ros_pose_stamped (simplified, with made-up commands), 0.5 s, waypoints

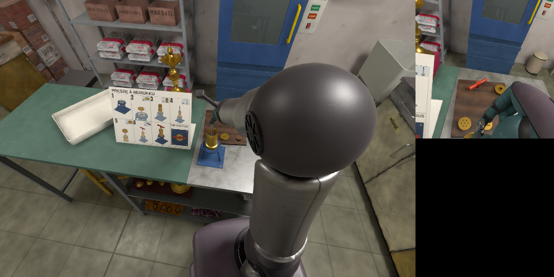R 529 69 270, 22 35 -91, 85 -52 0, 1, tips 16 35 124, 16 57 126, 6 45 63, -10 43 56, -22 42 51. Base. Head -6 52. Camera 16 146 810, 61 -7 -79, -10 -99 0
pose: {position: {x: 0.5293, y: 0.0691, z: 0.2699}, orientation: {x: -0.853, y: -0.478, z: -0.183, w: 0.102}}
gripper: {position: 0.0005}
thumb: {thumb_x: 0.0158, thumb_y: 0.0354, thumb_z: 0.1245}
index: {index_x: 0.0159, index_y: 0.0570, index_z: 0.1258}
middle: {middle_x: 0.0064, middle_y: 0.0449, middle_z: 0.0630}
ring: {ring_x: -0.0099, ring_y: 0.0428, ring_z: 0.0562}
little: {little_x: -0.0218, little_y: 0.0417, little_z: 0.0514}
base: {forward: 0.0000, left: 0.0000, turn_left: 0.000}
head: {pan: -0.105, tilt: 0.906}

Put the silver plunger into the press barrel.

pose: {position: {x: 0.5288, y: 0.0697, z: 0.2249}, orientation: {x: -0.853, y: -0.478, z: -0.184, w: 0.102}}
gripper: {position: 0.0000}
thumb: {thumb_x: 0.0172, thumb_y: 0.0464, thumb_z: 0.1212}
index: {index_x: 0.0176, index_y: 0.0461, index_z: 0.1222}
middle: {middle_x: 0.0063, middle_y: 0.0449, middle_z: 0.0629}
ring: {ring_x: -0.0100, ring_y: 0.0427, ring_z: 0.0560}
little: {little_x: -0.0213, little_y: 0.0412, little_z: 0.0516}
base: {forward: -0.0001, left: -0.0001, turn_left: 0.000}
head: {pan: -0.094, tilt: 0.907}
